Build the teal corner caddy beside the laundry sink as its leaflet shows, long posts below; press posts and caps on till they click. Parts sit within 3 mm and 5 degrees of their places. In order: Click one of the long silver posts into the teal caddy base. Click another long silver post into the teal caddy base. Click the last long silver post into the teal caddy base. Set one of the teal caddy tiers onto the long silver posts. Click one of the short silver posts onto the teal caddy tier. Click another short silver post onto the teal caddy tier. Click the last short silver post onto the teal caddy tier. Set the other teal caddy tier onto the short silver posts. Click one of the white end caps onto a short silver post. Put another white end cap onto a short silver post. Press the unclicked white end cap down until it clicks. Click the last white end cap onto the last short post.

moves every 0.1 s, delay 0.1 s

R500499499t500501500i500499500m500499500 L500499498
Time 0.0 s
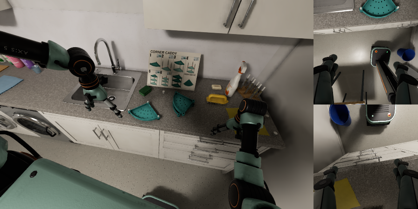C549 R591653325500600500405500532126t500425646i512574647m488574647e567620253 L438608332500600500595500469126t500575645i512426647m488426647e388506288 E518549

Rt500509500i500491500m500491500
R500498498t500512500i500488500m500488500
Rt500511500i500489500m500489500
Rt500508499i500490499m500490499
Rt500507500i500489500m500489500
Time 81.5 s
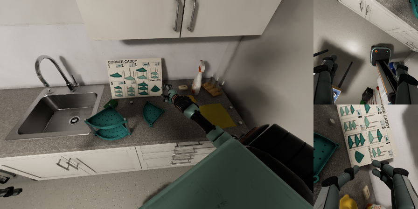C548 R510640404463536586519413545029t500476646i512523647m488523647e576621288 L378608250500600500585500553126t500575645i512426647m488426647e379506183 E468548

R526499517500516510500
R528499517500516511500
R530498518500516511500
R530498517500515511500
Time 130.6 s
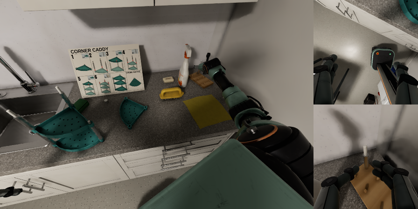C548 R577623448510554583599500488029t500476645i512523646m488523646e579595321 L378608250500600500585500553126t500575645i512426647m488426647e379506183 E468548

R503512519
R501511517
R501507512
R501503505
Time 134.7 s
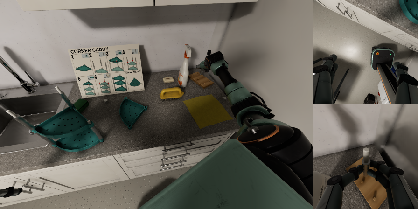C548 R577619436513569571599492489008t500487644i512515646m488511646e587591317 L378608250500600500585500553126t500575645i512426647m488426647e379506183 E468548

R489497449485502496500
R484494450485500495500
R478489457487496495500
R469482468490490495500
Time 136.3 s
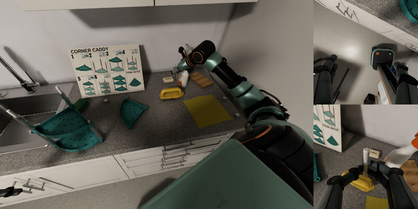C548 R522600401466573559581491558008t500487644i512515646m488511646e593588315 L378608250500600500585500553126t500575645i512426647m488426647e379506183 E468548

R464495479503484508500t500524487i500476488m500482491
R463495478503483508500
R464496478502483507500
R464496477502483507500
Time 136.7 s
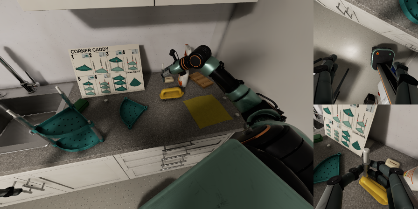C548 R505598392444566550564496577008t500487644i512515646m488511646e592591314 L378608250500600500585500553126t500575645i512426647m488426647e379506183 E468548

R466496477502484507500
R469497479502485506500
R474497481501486505500
R480497485501489503500
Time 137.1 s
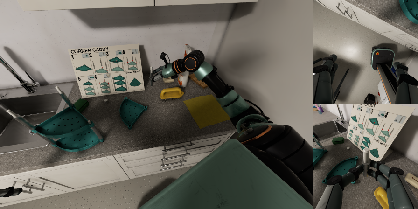C548 R490597383428558537545498590008t500487644i512515646m488511646e584599313 L378608250500600500585500553126t500575645i512426647m488426647e379506183 E468548

R488497490500493502500
R495498495500497501500
R500499498500499500500
hold
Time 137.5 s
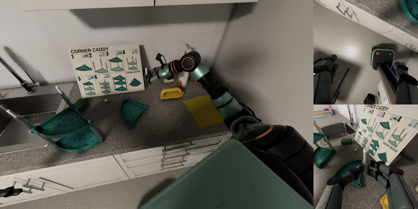C548 R485596379423557530536499593008t500487644i512515646m488511646e579603313 L378608250500600500585500553126t500575645i512426647m488426647e379506183 E468548

hold
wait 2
R501499500
hold
hold
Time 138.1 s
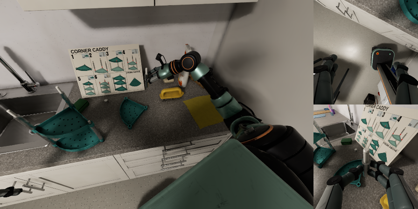C548 R485596379423557530536499593008t500487644i512515646m488511646e579603314 L378608250500600500585500553126t500575645i512426647m488426647e379506183 E468548

R501499499
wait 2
Ri500475487m500483492 B496507501
B488519503
B479532506
B473540508
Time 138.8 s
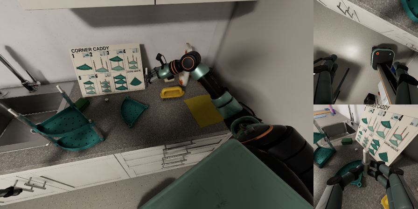C549 R485597379423557530536500593008t500487644i512515646m488511646e578602311 L378608249500600499585501553126t500575645i512426647m488426647e378506180 E468548

B472543508
B475538507
B483527505
B492512502
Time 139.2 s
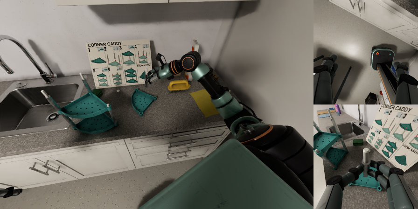C548 R485595380424557531536498593008t500487644i512515646m488511646e581603316 L378609251500600500585499553126t500575645i512426647m488426647e380507185 E468548

hold
hold
hold
hold
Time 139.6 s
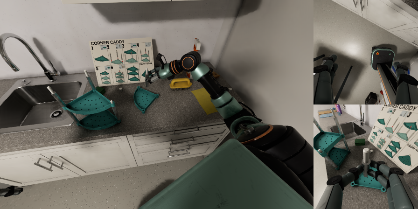C548 R485597380423557530536500593008t500487644i512515646m488511646e578603312 L378608250500600499585501553126t500575645i512426647m488426647e378506182 E468548

hold
hold
hold
hold
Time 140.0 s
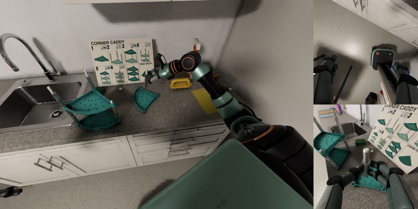C548 R485596379423557530536499593008t500487644i512515646m488511646e580603314 L378608250500600500585500553126t500575645i512426647m488426647e380506184 E468548

hold
R493496492500497500500
R484492484500494500500
R476490479500491500500
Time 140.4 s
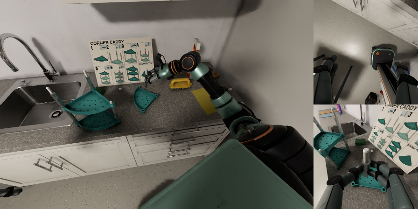C548 R483596377422557528533499594008t500487644i512515646m488511646e575605314 L378608250500600500585500553126t500575645i512426647m488426647e379506183 E468548

R472489476500488500500
R468489473500486500500
R467489472500485499500
R465488471500485499500
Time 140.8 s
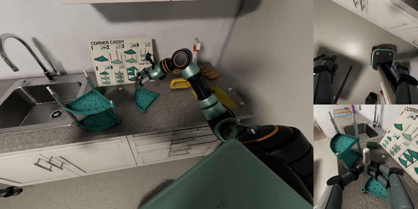C548 R472592368419557516518499598008t500487644i512515646m488511646e562610316 L378608250500600500585500553126t500575645i512426647m488426647e379506183 E468548

R465487471500486499500
R466485471499487500500t500523488i500474486
R466484472499487500500
R469490475500488500500
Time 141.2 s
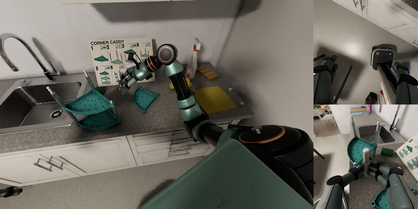C548 R454586354418557496495500600008t500487644i512514646m488511646e531611315 L378608250500600500585500553126t500575645i512426647m488426647e379506183 E468548

R476497479500490500500
R487507487500493500500
R496513495500496500500
R501511499
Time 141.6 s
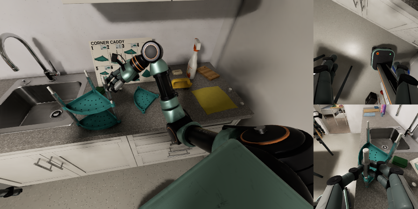C548 R445586347420558486482500598008t500487644i512514646m488511646e522611312 L378608250500600500585500553126t500575645i512426647m488426647e380506183 E468548

hold
hold
hold
hold
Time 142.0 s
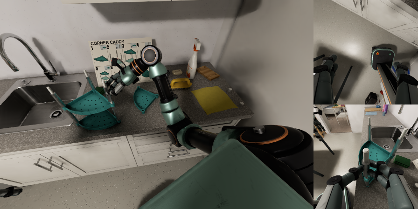C548 R445589346420558484481500598008t500487644i512514646m488511646e522612310 L378608250500600500585500553126t500575645i512426647m488426647e379506183 E468548

R502499500502500500500
R503500500504500499500m500484493
R503502499504500499500
R502504499
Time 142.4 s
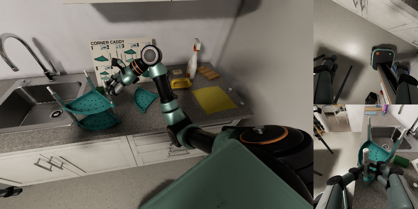C548 R445589347421559486481497598008t500487644i512514646m488511646e521613310 L378608250500600500585500553126t500575645i512426647m488426647e379506183 E468548

R501505499
R501505500
R501505500
R502504500
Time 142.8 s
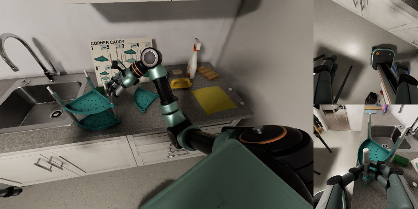C548 R445591347421559487481496598008t500487644i512514646m488511646e522614308 L378608250500600500585500553126t500575645i512426647m488426647e379506183 E468548

R501504499
R501505499
R501505499
R502506500
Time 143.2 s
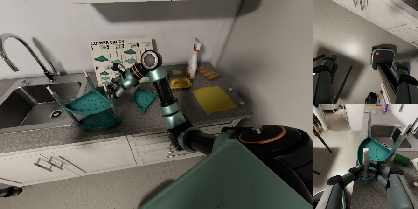C548 R445593347420559487481496598008t500487644i512514646m488511646e522615308 L378608250500600500585500553126t500575645i512426647m488426647e379506183 E468548

R501509500
R501511501
R501512501
R501514501t500525486i500478490m500482490
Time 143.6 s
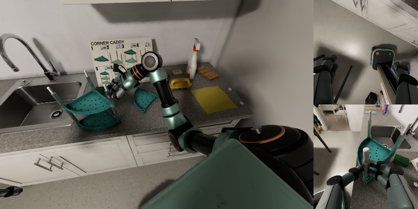C548 R445594347420558487481495598008t500487644i512514646m488511646e523616308 L378608250500600500585500553126t500575645i512426647m488426647e379506184 E468548

R500500501499500499500
hold
hold
hold
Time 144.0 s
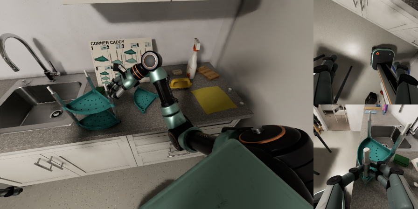C548 R445593347420558487480495598008t500487644i512515646m488511645e523615308 L378608250500600500585500553126t500575645i512426647m488426647e379506184 E468548

hold
hold
R501499500499500499500t500515493i500486495m500488495
Rt500503499i500497499m500498499
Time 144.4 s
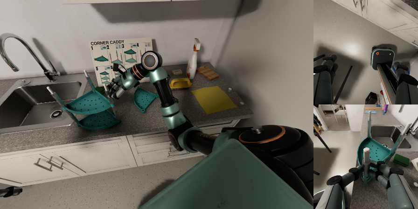C548 R445593347420559487481496598008t500488644i512515646m488511645e523615308 L378608250500600500585500553126t500575645i512426647m488426647e379506183 E468548

Rt500499500i500501500m500501500
R501499499t500498500i500503500m500503500
Rt500497500i500503500m500504500
Rt500494500i500506500m500508500
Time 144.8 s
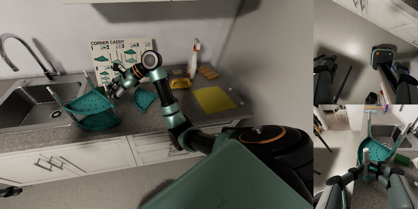C548 R445593347421559486480496598012t500485644i512517647m488512646e523615308 L378608250500600500585500553126t500575645i512426647m488426647e379506183 E468548

Rt500491501m500509501
Rt500493501i500503500m500507501
R503497500t500501501i500496500m500499501
R511492501t500507498i500494498m500495499
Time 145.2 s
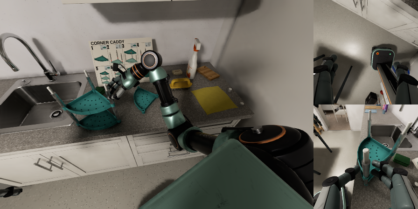C548 R445593346421559486480496598026t500478645i512522647m488521646e523615308 L378608250500600500585500553126t500575645i512426647m488426647e380506183 E468548

R519487503501500499500t500502500i500497500m500497500
R525488506503498497500t500505499i500495499m500496499
R528493510506495495500t500512496i500490497m500490497
R527506516509493493500t500502500i500498500m500498500
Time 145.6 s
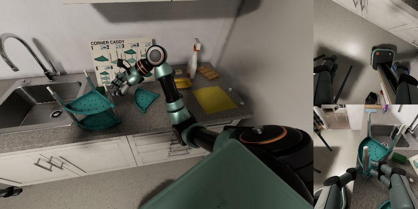C548 R454589349423562487478494597017t500483644i512517646m488517646e531611315 L378608250500600500585500553126t500575645i512426647m488426647e379506183 E468548

R525519520510492492500t500508497i500494498m500493498
R524527522511492491500t500493503i500505502m500505502
R524532524511491490500
R524534524511491490500
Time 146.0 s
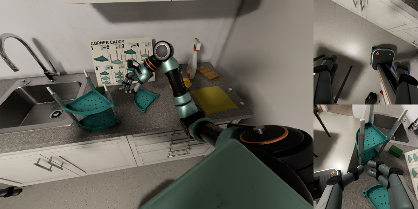C548 R463596357431572488467484593006t500489643i512512645m488512645e536610317 L378608250500600500585500553126t500575645i512426647m488426647e379506183 E468548

R523533523511492491500
R522532522512491490500
R521530520512491490500
R520526517512491491500
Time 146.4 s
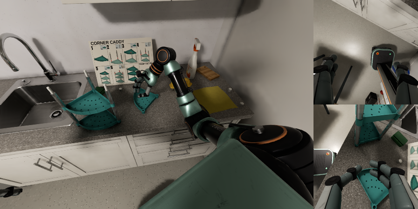C548 R473612367444583493451475584017t500482645i512516646m488516646e541610318 L378608250500600500585500553126t500575645i512426647m488426647e379506183 E468548

R519524516512491491500
R517519515512491490500
R515515513512491490500
R513512511511492491500
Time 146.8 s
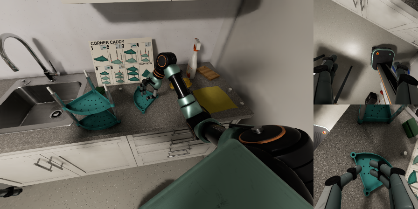C548 R483624376459591502434469569017t500482645i512517646m488517646e542611316 L378608250500600500585500553126t500575645i512426647m488426647e379506183 E468548

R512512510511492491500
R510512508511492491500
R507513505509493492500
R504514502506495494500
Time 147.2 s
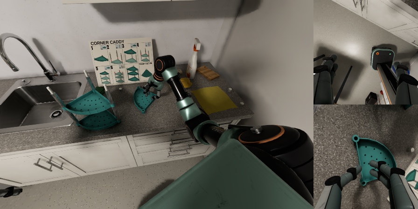C548 R487629380469594511424468556017t500482645i512517646m488517646e541613315 L378608250500600500585500553126t500575645i512426647m488426647e379506183 E468548

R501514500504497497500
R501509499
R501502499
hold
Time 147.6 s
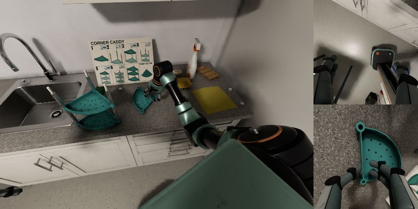C548 R488635381474595516419470550017t500482645i512517646m488517646e540616311 L378608250500600500585500553126t500575645i512426647m488426647e379506183 E468548

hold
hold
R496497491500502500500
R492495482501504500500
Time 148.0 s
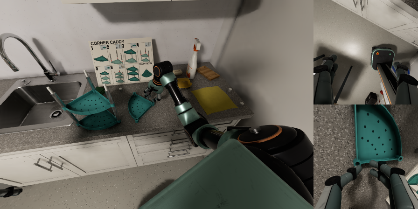C548 R488635381474595516419469550017t500482645i512517646m488517646e540616311 L378608250500600500585500553126t500575645i512426647m488426647e379506183 E468548

R490493477500505500500
R489492476499504500500
R492500482
R497508490500501499500
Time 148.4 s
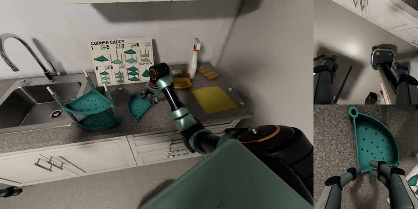C548 R483632373475595518422469555017t500482645i512517646m488517646e535619306 L378608250500600500585500553126t500575645i512426647m488426647e379506183 E468548

R500507497
hold
R501500499
hold
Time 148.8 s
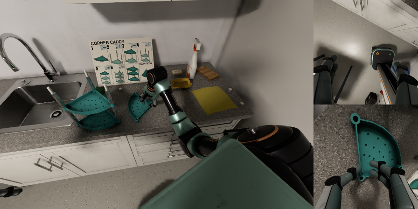C548 R482635370476595518423470556017t500482645i512517646m488517646e533621303 L378608250500600500585500553126t500575645i512426647m488426647e379506183 E468548

hold
hold
R499495491
R496492484499499501500
R496498486
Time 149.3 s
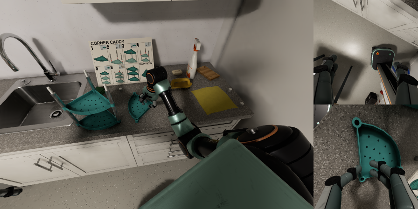C548 R482634367476595518423470556017t500482645i512517646m488517646e533621302 L378608250500600500585500553126t500575645i512426647m488426647e379506183 E468548

R498504490
R500505495
hold
hold
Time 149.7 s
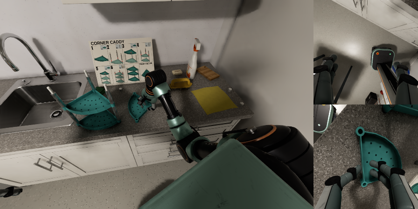C548 R481635364475595517422470555017t500482645i512517646m488517646e532623299 L378608250500600500585500553126t500575645i512426647m488426647e379506183 E468548

hold
R501504500501500500500
R501509500
R502513500
R502514500500499500500
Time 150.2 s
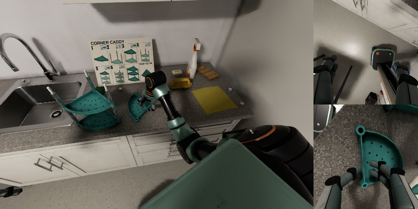C548 R481637364475595518422470555017t500482645i512517646m488517646e532623298 L378608250500600500585500553126t500575645i512426647m488426647e379506183 E468548

R501513500
R501509499
R501504499
hold
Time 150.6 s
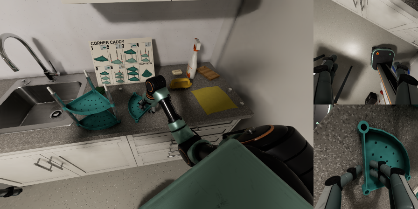C548 R481643365475595517422470554017t500482645i512517646m488517646e533625296 L378608250500600500585500553126t500575645i512426647m488426647e379506183 E468548

hold
hold
R501502500t500504500i500495500m500495500
R501503500
hold
